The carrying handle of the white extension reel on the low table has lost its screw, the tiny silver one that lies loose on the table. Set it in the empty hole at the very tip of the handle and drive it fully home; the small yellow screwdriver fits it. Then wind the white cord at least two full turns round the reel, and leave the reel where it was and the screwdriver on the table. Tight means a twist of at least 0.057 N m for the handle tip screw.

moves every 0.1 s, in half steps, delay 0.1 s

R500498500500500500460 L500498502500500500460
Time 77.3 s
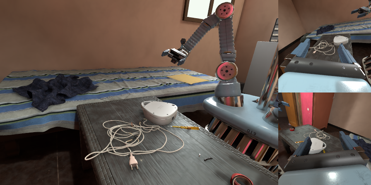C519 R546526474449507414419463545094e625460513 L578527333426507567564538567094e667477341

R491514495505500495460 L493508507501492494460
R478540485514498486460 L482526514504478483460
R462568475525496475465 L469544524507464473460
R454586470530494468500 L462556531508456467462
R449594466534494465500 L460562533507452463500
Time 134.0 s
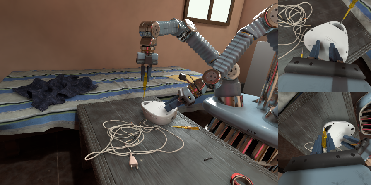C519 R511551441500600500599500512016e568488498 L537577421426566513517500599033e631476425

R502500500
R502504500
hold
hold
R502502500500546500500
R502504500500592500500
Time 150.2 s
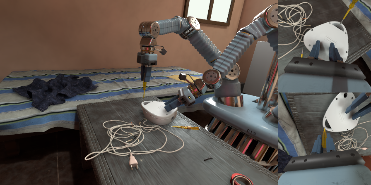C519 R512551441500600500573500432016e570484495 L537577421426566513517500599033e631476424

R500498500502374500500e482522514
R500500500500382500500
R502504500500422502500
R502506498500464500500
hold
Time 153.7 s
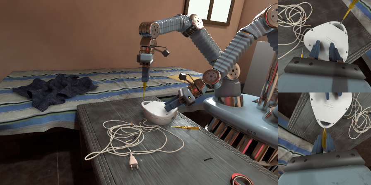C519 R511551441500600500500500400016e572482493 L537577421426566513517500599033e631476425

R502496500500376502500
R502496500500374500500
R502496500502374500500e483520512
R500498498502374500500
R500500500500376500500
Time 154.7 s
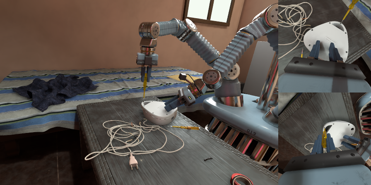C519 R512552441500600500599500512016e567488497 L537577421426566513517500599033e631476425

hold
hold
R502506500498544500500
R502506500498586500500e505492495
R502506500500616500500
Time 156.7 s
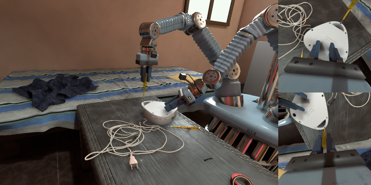C519 R511552441499600500406499466016e575479488 L537577421426566513517500599033e631476425

R502506500500546500500
R502506500500542498500
R502508500500540498500
R502508500500536500500
R502506500500524500500
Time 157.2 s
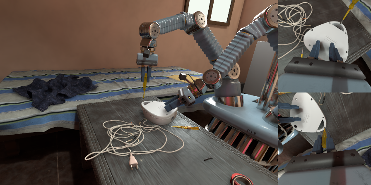C519 R511552441499600500400499498016e576478486 L537577421426566513517500599033e631476425

hold
R502506502500506498500
hold
hold
R502502500
R502494500
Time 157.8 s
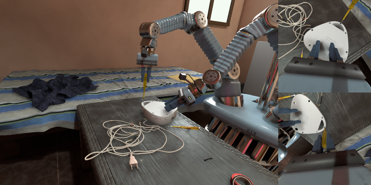C519 R511552441499600500400499502016e576478486 L537577421426566513517500599033e631476425

R500476500498504500500
R492460501494508501500 L502500498500500498467
R460466501479524507500 L501476496500498500500
R426488501461542511500 L496452488500496502500e523480491
R400508503446556517500 L481448462501494504500e511482476
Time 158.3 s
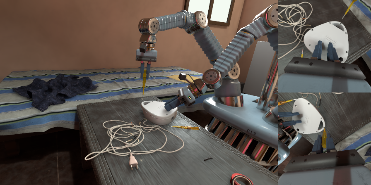C519 R507547441497600492401498512016e575479489 L537575421426566512516500599008e633474423

R389516502440560522500 L463466428501492504500
R386530505441564528500 L447490398501490504500
R390542506444564533500e488520550 L442502391501490506500
R400556509447564541500 L441510387499492506500
R410566509449564545500 L441510387499492506500
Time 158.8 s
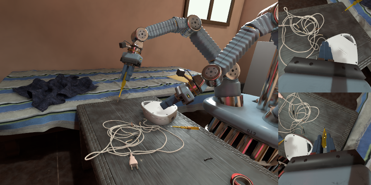C519 R481555441465584458419496559016e572483499 L526570402423564507509500600000e625476411

R421570512455562546500 L441512387501492506500
R431570515461558543500 L441512389501492506500
R455570514472542532500 L441512387501492506500
R477572513482528520500 L441510387501492506500
R497564508491512509500 L441512387501490506500
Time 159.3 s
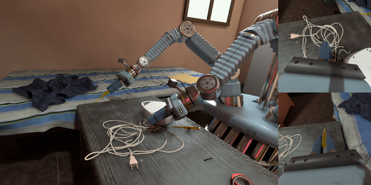C519 R465572444425553460452499588016e564494502 L512574375421561502503500600000e614485393

R509554505497504504500 L443510386501490506500
R513548506 L443512388499492506500e467566428
R513550506 L443512388499492506500e469572431
R511544505 L449518404501494506500
R509532505501500496521e491514491 L460524422501494506500
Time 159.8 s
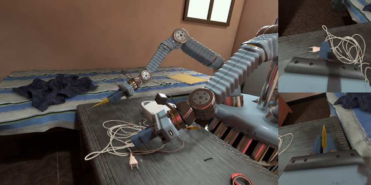C519 R467584446421548461455500589017e560502505 L498577348418558496496501600000e607500376

R506518501e495506489 L478540452
L495550478
R502498500 L519538493
L538518501
L553502507
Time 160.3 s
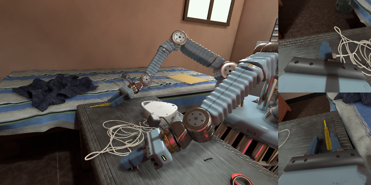C519 R467587446422549461455500589038e559502504 L496587339417556495494500600000e605507372

R504492501501500496500 L554498515
R517468506506500487500 L552500526
R530438514513500474500 L545500533
R539416517518500467500 L535492534
R541414519518500465500 L521478525500500498540
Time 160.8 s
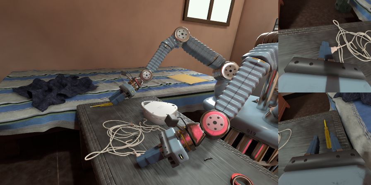C519 R471581448428559464455500589038e566490499 L508586344417555495494500600000e608498378

R528436513511500476500 L499466526500500498540
L483462526500500500538
L476470529
L478482529
L484488520
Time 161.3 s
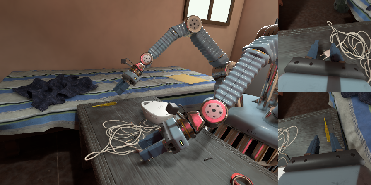C519 R475572450437571468455500589038e572482493 L506580351417556495494501600042e609495381

R502496500
hold
hold
hold
L504500503500514498500e503504473
L507502505499528496500
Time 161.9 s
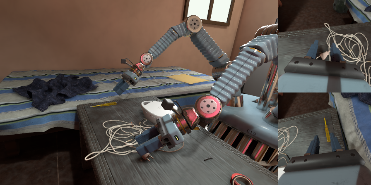C519 R475572450437571468455500589038e572482493 L504579352417556495494501600042e609495381

L509502505499540494500
L511502505499548494500
L515504504499550492500
L517508504497552492500
L517508506497554490500
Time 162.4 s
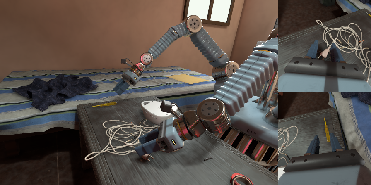C519 R475572450437571468455500589038e572482493 L506581354423560522528501596042e610499368

L519512504497554490500
L515516504499540492500
L510520503499524496500
L506520503e487528494
L502518502500504500460e490522499
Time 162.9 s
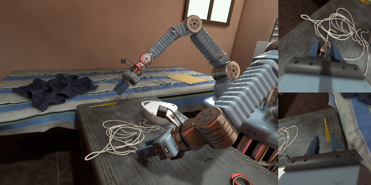C519 R475572450437571468455500589038e572482493 L509585355437565543557500582042e607508365

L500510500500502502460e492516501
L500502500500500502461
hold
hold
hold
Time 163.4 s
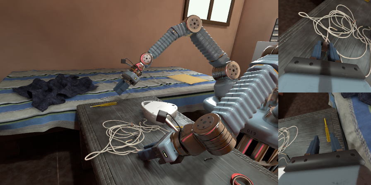C519 R475572450437571468455500589038e572482493 L509587355437564544558501581025e606509365

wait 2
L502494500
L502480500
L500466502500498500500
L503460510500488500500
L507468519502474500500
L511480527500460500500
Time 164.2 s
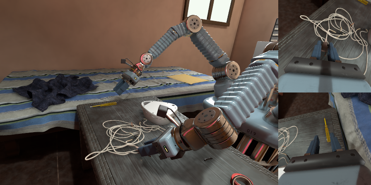C519 R475572450437571468455500589038e572482493 L510582356435564541554500584026e608503367

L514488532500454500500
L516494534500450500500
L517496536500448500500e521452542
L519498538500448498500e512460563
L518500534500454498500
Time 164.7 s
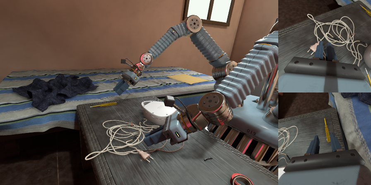C519 R475572450437571468455500589038e572482493 L512580363424564514518500598000e614489377

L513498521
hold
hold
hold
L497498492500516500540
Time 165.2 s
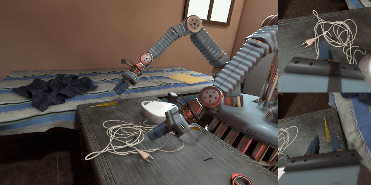C519 R475572450437571468455500589038e572482493 L514581367424564502502500600000e614487385

L492498481500532500540
L488498467500546500540e502534403
L487496465500552500500
L489500465499558496500
L491502463499558496500
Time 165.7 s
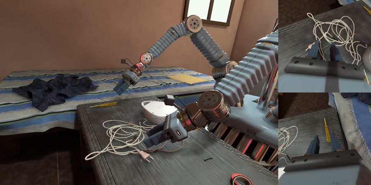C519 R475572450437571468455500589038e572482493 L512581362428565524532501595043e613494369

L491502465499558496500
L494504467500554498500
L497514474500540498500
L500524484500524500500
L499528494
